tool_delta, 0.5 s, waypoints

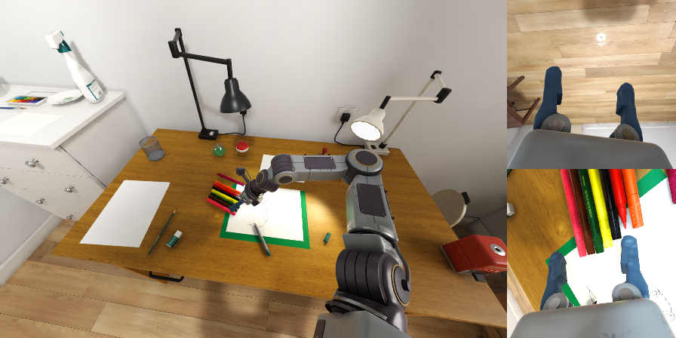R -57 567 333, -58 81 7, 46 26 85, 72. L -251 392 -139, 0 100 6, 90 3 -44, 72. Base. Head -60 49. Camera 1367, 0 75 66, 100 0 0

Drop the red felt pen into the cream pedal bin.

R496505519501500500500 L500500500 B500500500
